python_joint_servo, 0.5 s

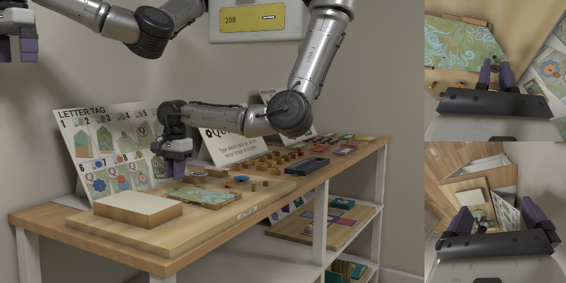R joints 64 -21 49 80 -58 -113 -44, 610 -315 403, 0 0 -100, 0 -100 0, 94. L joints 23 -5 -80 85 22 -93 81, 253 -147 80, 0 0 -100, 0 -100 0, 20. Torso joints 753. Base. Camera 1192 627 384, -81 -56 -17, -57 82 0
right.servo_j([1.117, -0.365, 0.856, 1.401, -1.017, -1.977, -0.764])
right.gripper.move(0.094)
left.servo_j([0.407, -0.079, -1.405, 1.486, 0.392, -1.627, 1.415])
left.gripper.move(0.020)
torso.move(0.753)
base.move(0.000, 0.000, 0.000)

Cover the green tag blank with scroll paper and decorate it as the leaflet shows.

left.servo_j([0.387, -0.085, -1.414, 1.393, 0.372, -1.541, 1.392])
left.gripper.move(0.000)
